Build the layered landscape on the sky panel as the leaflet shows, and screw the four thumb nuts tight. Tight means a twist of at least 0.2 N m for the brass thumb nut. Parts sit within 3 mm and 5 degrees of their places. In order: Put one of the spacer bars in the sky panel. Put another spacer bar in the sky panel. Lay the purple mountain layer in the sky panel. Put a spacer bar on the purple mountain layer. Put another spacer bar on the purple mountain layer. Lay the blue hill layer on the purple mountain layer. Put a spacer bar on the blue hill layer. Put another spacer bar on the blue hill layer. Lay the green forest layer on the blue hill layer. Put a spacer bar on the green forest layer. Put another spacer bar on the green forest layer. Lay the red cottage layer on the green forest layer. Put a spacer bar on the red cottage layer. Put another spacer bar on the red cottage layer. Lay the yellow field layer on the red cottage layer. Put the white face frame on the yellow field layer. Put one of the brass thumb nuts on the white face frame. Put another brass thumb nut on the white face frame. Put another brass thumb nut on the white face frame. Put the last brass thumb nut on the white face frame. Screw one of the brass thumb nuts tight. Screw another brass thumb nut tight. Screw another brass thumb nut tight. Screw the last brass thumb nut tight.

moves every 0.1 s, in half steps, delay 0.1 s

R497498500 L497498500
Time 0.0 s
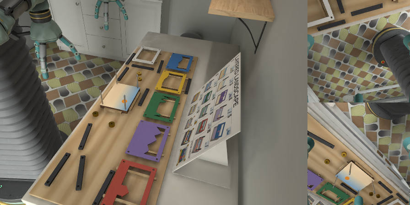C542 R412607424500600500503500600142t500418647i571541647m429541647e390561359 L449604513500600500496500400142t500582647i571459647m429459647e398548563

R497502500 L497502500
R497514500e502518501 L497514500e502518494
R497532500e502534501 L497530500e502534494
R497550500e502556501 L497550500e502556494
R498564499e502568501 L497566500e504570495
R498570499e502572501 L498570499e504572495
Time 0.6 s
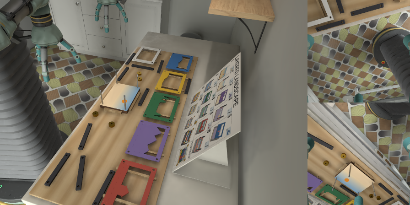C542 R412613424500600500503500600142t500418647i571541647m429541647e390567359 L449609513500600500496500400142t500582647i571459647m429459647e398554563

R498570499e500570500 L498570499e504570495
R497562500e502564501 L497562500e504564495
R497556500e502558501 L496556499e504560495
R497548500e502552501 L496548499e502552494
R497550500e502554501 L496550499e502556494
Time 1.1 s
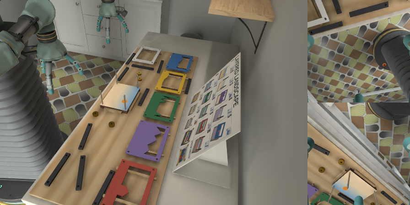C542 R412626424500600500503500600142t500418647i571541647m429541647e390580359 L449622513500600500496500400142t500582647i571459647m429459647e398566563

R497552500e502556501 L497552500e502558494
R497548500e502556501 L497548500e503558493
R498534499e502542501 L498534499e503544493
hold
hold
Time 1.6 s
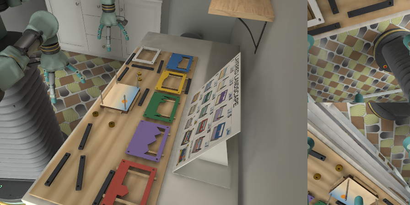C542 R412635424500600500503500600142t500418647i571541647m429541647e390588359 L449632513500600500496500400142t500582647i571459647m429459647e398576563

L497500500
hold
hold
hold
hold
R497500500 L497498500 B502501498
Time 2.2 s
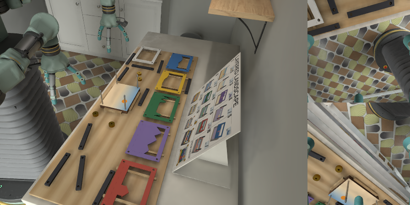C542 R412635424500600500503500600142t500418647i571541647m429541647e390589359 L449632513500600500496500400142t500582647i571459647m429459647e398576563

B508505489
B517511476
B527517462
B537522451
B544526442
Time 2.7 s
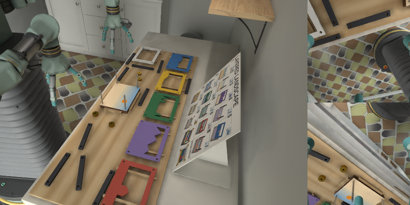C542 R416635420500600500511500599142t500418647i571541647m429541647e390589357 L460632506500600500489500401142t500582647i571459647m429459647e418576558

B549529435
B552530431
B553530430
B550528432
B546526437
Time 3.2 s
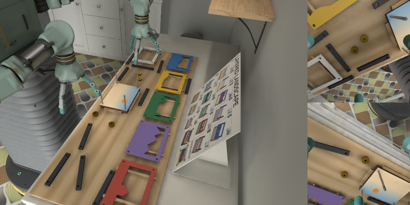C542 R431636409500600500534500594142t500418647i571541647m429541647e389589352 L493632482500600500465500406142t500582647i571459647m429459647e464576542

B541524446
B533520456
B524514468
B513508481
hold
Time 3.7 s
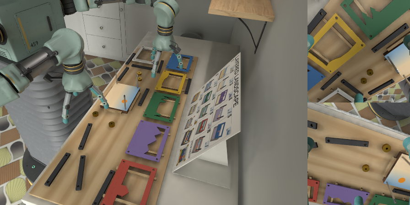C542 R439636398500600500549500587142t500418647i571541647m429541647e388589349 L512633460499600500451500413142t500582647i571459647m429459647e490576527

hold
hold
hold
hold
hold
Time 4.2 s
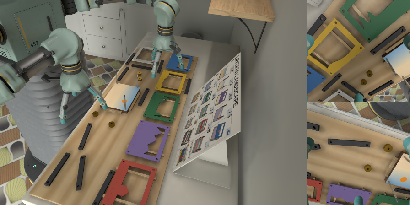C542 R437635397500600500550500587142t500418647i571541647m429541647e388589350 L511632459500600500450500413142t500582647i571459647m429459647e490576526

hold
hold
hold
hold
hold
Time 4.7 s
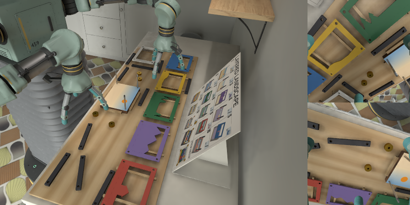C542 R438636398500600500549500587142t500418647i571541647m429541647e388589350 L511632459500600500450500413142t500582647i571459647m429459647e490576526

hold
Lt500501499i501499499m499499499
Lt500508496i507496496m493496496
Lt500517489i516491490m484491490
Lt500524483i521488485m479488485
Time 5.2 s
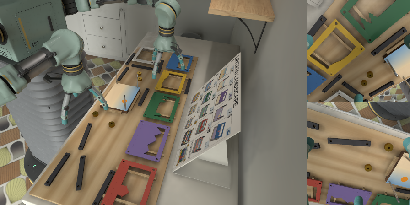C542 R438636397500600500550500587142t500418647i571541647m429541647e388589350 L512632459500600500450500413142t500587644i575457644m425457644e490576526

Lt500519485i517490486m483490486
Lt500510491i510494491m490494491
hold
hold
hold
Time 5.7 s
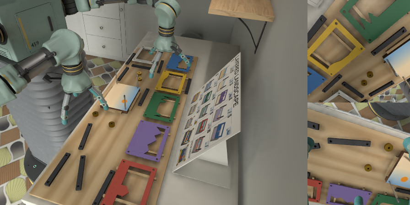C542 R438636397500600500550500587142t500418647i571541647m429541647e388589350 L512632459500600500450500413142t500609627i595445629m405445629e490576526

Rt500499499i501501499m499501499
Rt500492496i507504496m493504496
Rt500482489i516509490m484509490
Rt500477484i521512485m479512485
Rt500481485i518510486m482510486
Rt500490491
hold
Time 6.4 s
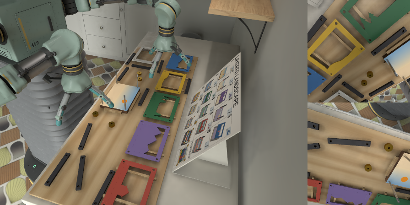C542 R438636397500600500550500587142t500392629i593553631m407553631e388589350 L512632459500600500450500413142t500609627i595445629m405445629e490576526

hold
hold
L499498502500498500500t500492507i493504505m507504505
L500500503500494500500t500488510i489507508m511507508
L506502505500488500500t500489509i490506507m510506507
L509506508500480500500t500487510i491505507m509505507
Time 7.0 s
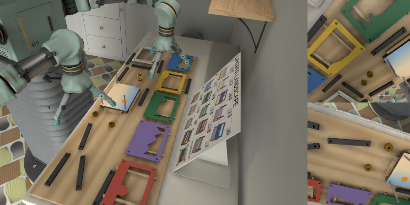C542 R438636397500600500550500587142t500391627i595555629m405555629e388589350 L512632459500600500451500413142t500600635i587450635m413450635e490576526

L515510510500472500500t500488508i490506507m510506507
L520514511500464500500t500487507i489506508m511506508
L526518513500458500500t500489505i489506507m511506507
L530522514500450500500i490505504m510505504
L533526516500444500500t500495501i490506502m510506502
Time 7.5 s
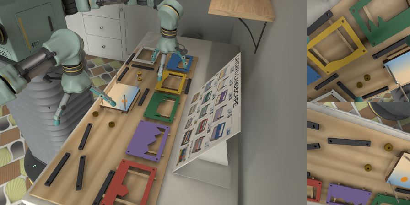C542 R438636397500600500550500587142t500391627i595555629m405555629e388589350 L516635461499600500471500404142t500581646i572458645m428458645e490579527

L537528517500440497500t500496500i490506501m510506501
L539528519500438497500t500495500i490506500m510506500
L539530519500436500500t500493500i490506500m510506500
L538528520500436500500t500490500i490506500m510506500
L536530519500436500500t500491500i490506500m510506500
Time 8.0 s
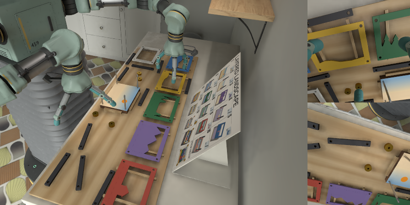C542 R438636397500600500550500587142t500391627i595555629m405555629e388589350 L523641464500600500510500401118t500572647i556468647m444468647e490583527

L536530519501438498500t500492500i490506500m510506500
L537530517501438498500t500492500i490506500m510506500
L537530517501438498500t500492500i490506500m510506500
L539528519498436499500t500491500i490506500m510506500
L536530519498436499500t500491500i490506500m510506500
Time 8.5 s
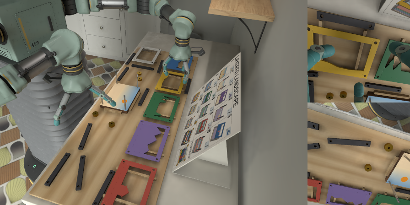C542 R438636397500600500550500587142t500391627i595555629m405555629e388589350 L531647467500600500550500413085t500558647i541477647m459477647e490588525

L536530519498438499500t500490500i489506500m511506500
L535528518500442500500t500490500i489506500m511506500
L533528516500446500500t500489500i490506500m511506500
L530524514500450500500t500488500i495503500m505503500
L526524513501454498500t500487500i496502500m504502500
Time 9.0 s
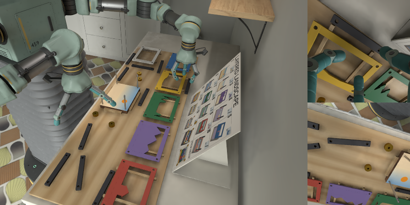C542 R438636398500600500550500587142t500391627i595555629m405555629e388589350 L538653471499600500579500439050t500541647i525485647m475486647e490592523

L523520513501458498500t500487500
L521518512501462498500t500493498i489506496m511506496
L517516511500468500500t500497500i499501500m501501500
L514516509500472500500t500498500
L509514508498478499500
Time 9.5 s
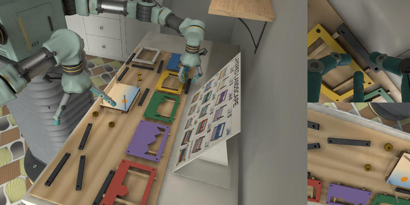C542 R438636397500600500550500587142t500391627i595555629m405555629e388589350 L543657473500600500593500462032t500528646i519489646m481489646e490595520

L508510506498482499500
L505508504500488497500i501499500m499499500
L502504504501492498500
L499502502
L499500502500498500500
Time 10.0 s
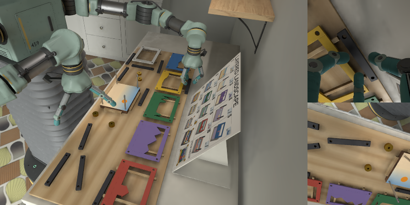C542 R438636398500600500550500587142t500391627i595555629m405555629e388589350 L545660474500600500596500472036t500526647i522487647m478487647e490596519

hold
hold
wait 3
L494496501
L492494501
hold
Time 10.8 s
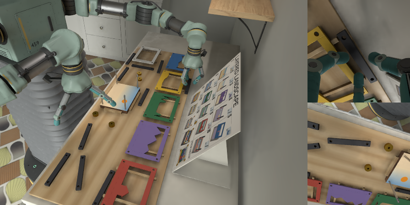C542 R438636397500600500550500587142t500391627i595555629m405555629e388589350 L545660474500600500596500472036t500526647i522487647m478487647e490596519

L493494502
hold
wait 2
L496500502
L496504502
L496508502
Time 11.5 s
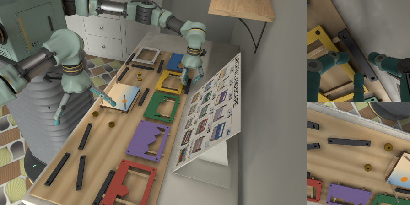C542 R438636397500600500550500587142t500391627i595555629m405555629e388589350 L544660474500600500596500472036t500526647i522487647m478487647e490596519

L496510502
L497510500
L497510500
L494506501
L492504501
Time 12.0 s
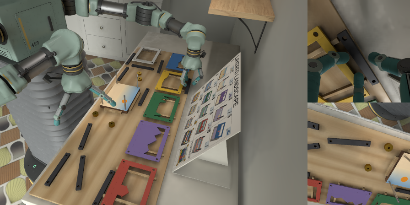C542 R438636397500600500550500587142t500391627i595555629m405555629e388589350 L545662474500600500596500472036t500526647i522487647m478487647e490598519

L487500503
L486498504
L485496506
L485496506
L486496504
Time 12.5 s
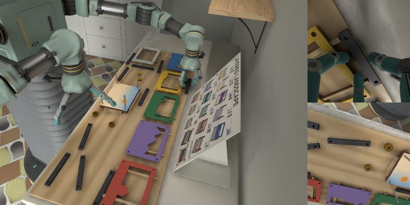C542 R438636397500600500550500587142t500391627i595555629m405555629e388589350 L543663474500600500596500472036t500526647i522487647m478487647e490598522

hold
L497498500
L504498498
L507500498
L504502498
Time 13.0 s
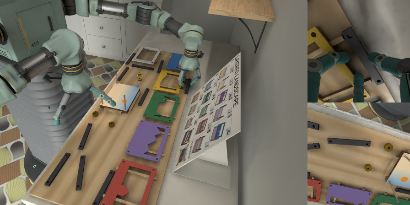C542 R438636398500600500550500587142t500391627i595555629m405555629e388589350 L542663474500600500596500472036t500526647i522487647m478487647e490598522

L500504500
L497502500
hold
hold
L497500500t500496500i496502500m504502500
Lt500495500i496503500m504503500
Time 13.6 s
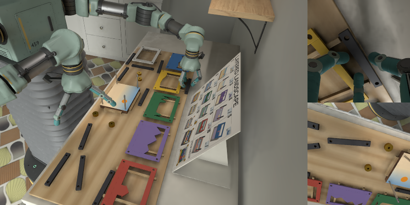C542 R438636398500600500550500587142t500391627i595555629m405555629e388589350 L543664474500600500596500472036t500526647i522487647m478487647e490599521

Lt500495500i496503500m504503500
Lt500495500i495503500m505503500
Lt500495500i495502500m505503500
Lt500495500i495503500m505503500
Lt500500499i495503500m505503500
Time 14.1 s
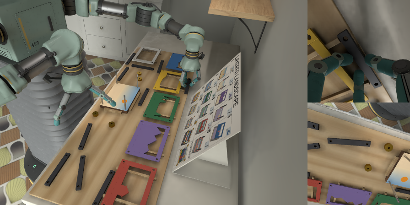C542 R438636397500600500550500587142t500391627i595555629m405555629e388589350 L543664474500600500596500472021t500519647i515491647m485491647e490599521

Lt500501499i495504499m505503499
Li495504499m506504499
Li495504500
Li496503500m505503500
Li495504500m505504500
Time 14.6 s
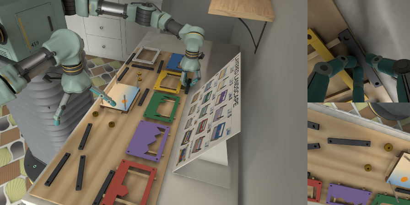C542 R438636397500600500550500587142t500391627i595555629m405555629e388589350 L543664474500600500596500472013t500521647i509494647m491494647e490599521

Lt500499500i495504499
Lt500494498i492506495m507505495
Lt500493497
Lt500492497i492506495m507505495
Lt500494498
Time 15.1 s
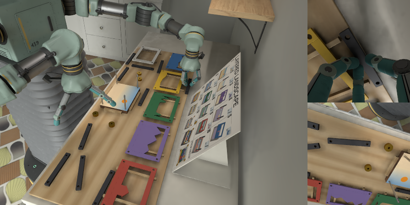C542 R438636397500600500550500587142t500391627i595555629m405555629e388589350 L543664474500600500596500472005t500517645i506496647m494496646e490599521

Lt500495499i491505495m509505495
Lt500494498i490506494m510506494
L496500502i489507493m511506494
L496488502t500493497i488507492m512507493
L492470501502504501500t500492497i487508492m513508492e499492494
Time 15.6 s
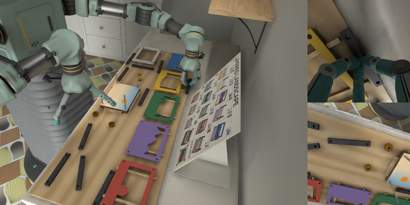C542 R438636397500600500550500587142t500391627i595555629m405555629e388589350 L543664474500600500596500472004t500516646i506496647m494496646e490599521

L477438500500514500500t500491496i486508491m514508491
L454408496500528500500t500489495i485508490m514508490
L418392493500550500500i484509489m515508489
L387394491500568500500t500488494i483509488m516509488
L359408489502586501500t500487493m517509488
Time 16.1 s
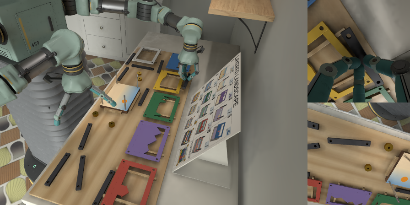C542 R438636398500600500549500587142t500391627i595555629m405555629e388589350 L536651473500600500590499457003t500517646i505498646m495498646e490591529

L344424487502596501500t500486493i481510487m518510487
L334438486502602501500t500485492i480510485m519510486
L329448485500606503500t500484492i480511485m520511485
L325460487500608503500t500483491i479512484m521511484
L326470486500608503500i478512483
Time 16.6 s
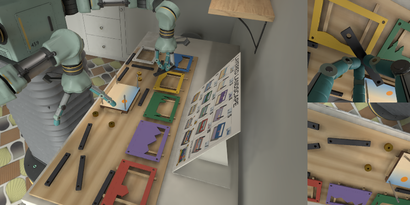C542 R438636397500600500550500587142t500391627i595555629m405555629e388589350 L507637470501600500547499412003t500517646i505498646m495498646e489583539

L335482488502604501500t500482490i477513482m523512482
L351492487502596501500t500481490i476513481
L372502489500580503500t500480489i475514480m524513480
L397510491500564503500t500479488i474514478m525514479e504510473
L430516495500544503500i474515478m526514478e505518481
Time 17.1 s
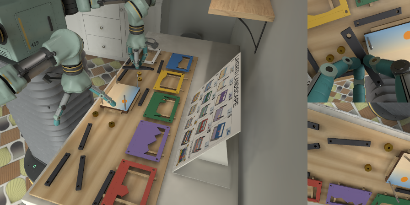C542 R438636397500600500550500587142t500391627i595555629m405555629e388589350 L479635468501600500486500401003t500517646i505498646m495498646e489581537

L457520496t500478487i473515476m527515477
L478514498t500477487i472516476m527515476
Lt500476486i471516474m528516475
L496502502500502500500i471517473m529516474
Lt500475485i470517472m529517473
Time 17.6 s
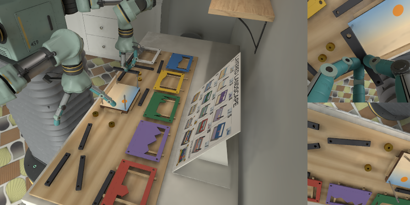C542 R438636397500600500549500587142t500391627i595555629m405555629e388589350 L472638467500600500472500404003t500517646i505497646m495497646e490583535

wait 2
L497498500
hold
L500500500
L502502501
L502504501
L500508503
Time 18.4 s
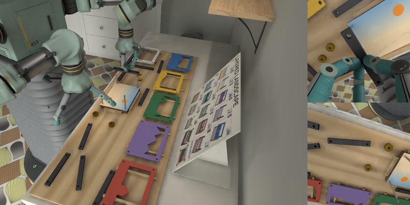C542 R438636397500600500550500587142t500391627i595555629m405555629e388589350 L472639467500600500471500404003t500517646i505497646m495497646e490583535

L499510502
L499512502
L497512500
L497512500
L497510500
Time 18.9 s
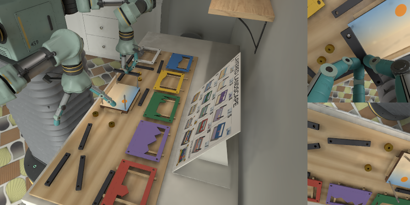C542 R438636397500600500550500587142t500391627i595555629m405555629e388589350 L472641467500600500471500404003t500517646i505497646m495497646e490585535

L497510500
L499512502
L499512502
hold
hold
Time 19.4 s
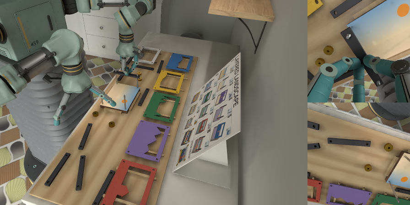C542 R438636397500600500550500587142t500391627i595555629m405555629e388589350 L472644467500600500471500404003t500517646i505497646m495497646e490587535

L497500500
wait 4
L500498500
hold
hold
hold
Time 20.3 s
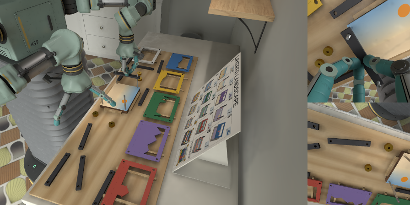C542 R438636397500600500550500587142t500391627i595555629m405555629e388589350 L472644467500600500471500404003t500517646i505497646m495497646e490587535

hold
L497516500
L497536500
L497562500
L499574502
L499568502
